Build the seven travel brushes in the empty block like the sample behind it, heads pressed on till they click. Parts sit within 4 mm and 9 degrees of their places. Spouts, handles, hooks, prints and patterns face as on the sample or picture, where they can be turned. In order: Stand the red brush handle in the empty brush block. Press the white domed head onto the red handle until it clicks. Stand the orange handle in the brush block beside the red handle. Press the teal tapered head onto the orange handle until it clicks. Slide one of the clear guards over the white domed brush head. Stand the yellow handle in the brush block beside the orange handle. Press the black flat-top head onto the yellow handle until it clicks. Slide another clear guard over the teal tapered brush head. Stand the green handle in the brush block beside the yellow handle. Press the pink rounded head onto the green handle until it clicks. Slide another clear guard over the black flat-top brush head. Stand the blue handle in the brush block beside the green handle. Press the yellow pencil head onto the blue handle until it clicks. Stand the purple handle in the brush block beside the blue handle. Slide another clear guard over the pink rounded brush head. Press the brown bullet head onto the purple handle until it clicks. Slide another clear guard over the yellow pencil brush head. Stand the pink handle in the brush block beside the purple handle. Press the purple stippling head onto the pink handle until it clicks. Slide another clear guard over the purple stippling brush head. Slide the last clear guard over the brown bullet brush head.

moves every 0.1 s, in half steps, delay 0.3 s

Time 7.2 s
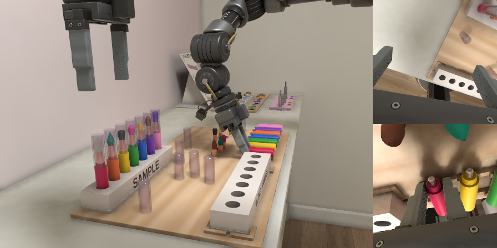C514 R537568461540591485535500594022e544466506 L470509367500600500518500598110e516426328

R500500500500500500490
R500490500
R500476500
R500452498500498502500
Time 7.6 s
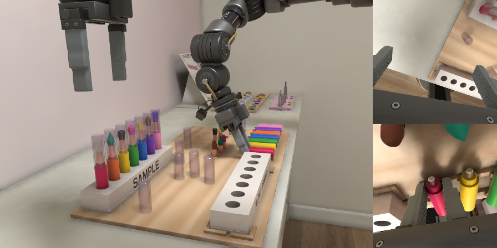C514 R537568461540591485535500594022e544466506 L469509366500600500518500598110e516426327

R500434492499496506500
R496438478495490515500
R491454465491484524500
R488470451489480529500
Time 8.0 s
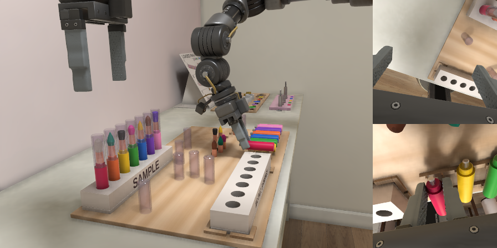C514 R537562461539591485534501594022e545463507 L469509367500600500518500598110e516426327

R485478444488478531500
R484482438488478531500
R483482436486478533500e496484489
R483480434488478533500e494486489
